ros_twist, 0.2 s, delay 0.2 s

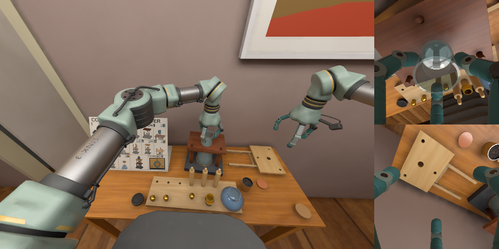R 527 -430 267, 0 1 -100, -1 100 1, 105, tips 0 -61 146, 53 30 147, -53 30 147. L 559 -79 221, 1 0 -100, 2 -100 0, 51, tips 0 34 146, 30 -17 146, -28 -16 146. Base. Camera 113 0 645, 78 3 -62, 4 -100 0

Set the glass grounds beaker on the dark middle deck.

right_twist: {linear: {x: 0.000, y: 0.000, z: 0.000}, angular: {x: 0.00, y: 0.00, z: 0.00}}
right_gripper: {position: 0.105}
right_thumb: {thumb_x: 0.000, thumb_y: 0.000, thumb_z: 0.000}
right_index: {index_x: 0.000, index_y: 0.000, index_z: 0.000}
right_middle: {middle_x: 0.000, middle_y: 0.000, middle_z: 0.000}
left_twist: {linear: {x: -0.001, y: -0.003, z: -0.021}, angular: {x: 0.00, y: 0.00, z: 0.00}}
left_gripper: {position: 0.036}
left_thumb: {thumb_x: 0.000, thumb_y: 0.000, thumb_z: 0.000}
left_index: {index_x: 0.000, index_y: 0.000, index_z: 0.000}
left_middle: {middle_x: 0.000, middle_y: 0.000, middle_z: 0.000}
cmd_vel: {linear: {x: 0.000, y: 0.000}, angular: {z: 0.00}}
